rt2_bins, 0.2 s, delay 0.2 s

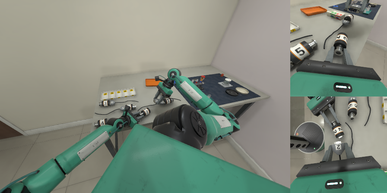R 230 -564 913, 34 36 -87, 73 -68 0, 39. L 311 -462 824, -27 -86 -43, -93 35 -11, 29. Camera 89 -80 1373, 33 -69 -65, -90 -43 0

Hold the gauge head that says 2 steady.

0 144 95 130 127 128 111 255 128 127 128 129 128 128 148
